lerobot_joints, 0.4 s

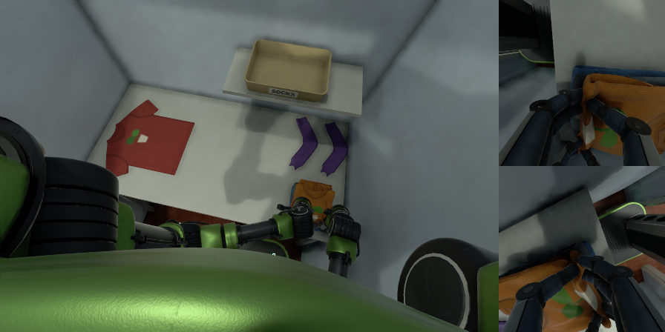R joints 10 -35 114 -6 -42 -165, 280 -257 71, -3 7 -100, -93 36 5, 0, tips 0 -11 142, 12 2 146, -12 5 146. L joints -68 -1 88 -34 -66 -105, 283 -154 70, -4 -12 -99, 100 -7 -3, 2, tips 0 15 143, 12 -4 146, -12 -4 147. Torso joints 765. Base. Camera 89 10 967, 39 8 -92, 19 -98 0
{"right_j1.pos": 10.5, "right_j2.pos": -35.4, "right_j3.pos": 114.4, "right_j4.pos": -5.9, "right_j5.pos": -42.1, "right_j6.pos": -165.4, "right_grip.pos": 0, "right_thumb_x.pos": 0.0, "right_thumb_y.pos": -10.9, "right_thumb_z.pos": 142.1, "right_index_x.pos": 11.5, "right_index_y.pos": 2.4, "right_index_z.pos": 145.6, "right_middle_x.pos": -11.5, "right_middle_y.pos": 4.6, "right_middle_z.pos": 146.2, "left_j1.pos": -67.6, "left_j2.pos": -1.2, "left_j3.pos": 87.8, "left_j4.pos": -34.1, "left_j5.pos": -65.9, "left_j6.pos": -105.1, "left_grip.pos": 1, "left_thumb_x.pos": 0.0, "left_thumb_y.pos": 14.6, "left_thumb_z.pos": 142.6, "left_index_x.pos": 11.5, "left_index_y.pos": -4.2, "left_index_z.pos": 146.5, "left_middle_x.pos": -11.5, "left_middle_y.pos": -3.8, "left_middle_z.pos": 146.5, "t1.pos": 765.1, "forward.pos": 0.0, "left.pos": 0.0, "turn_left.pos": 0.0}

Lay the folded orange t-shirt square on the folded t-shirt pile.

{"right_j1.pos": 10.9, "right_j2.pos": -35.2, "right_j3.pos": 114.5, "right_j4.pos": -5.4, "right_j5.pos": -44.2, "right_j6.pos": -166.3, "right_grip.pos": 16, "right_thumb_x.pos": 0.0, "right_thumb_y.pos": -25.0, "right_thumb_z.pos": 145.1, "right_index_x.pos": 11.5, "right_index_y.pos": 23.6, "right_index_z.pos": 146.7, "right_middle_x.pos": -11.5, "right_middle_y.pos": 23.8, "right_middle_z.pos": 146.2, "left_j1.pos": -67.5, "left_j2.pos": -1.2, "left_j3.pos": 88.0, "left_j4.pos": -32.4, "left_j5.pos": -66.6, "left_j6.pos": -105.8, "left_grip.pos": 16, "left_thumb_x.pos": 0.0, "left_thumb_y.pos": 24.7, "left_thumb_z.pos": 145.6, "left_index_x.pos": 11.5, "left_index_y.pos": -23.3, "left_index_z.pos": 146.5, "left_middle_x.pos": -11.5, "left_middle_y.pos": -23.2, "left_middle_z.pos": 146.5, "t1.pos": 765.1, "forward.pos": 0.0, "left.pos": 0.1, "turn_left.pos": 0.0}
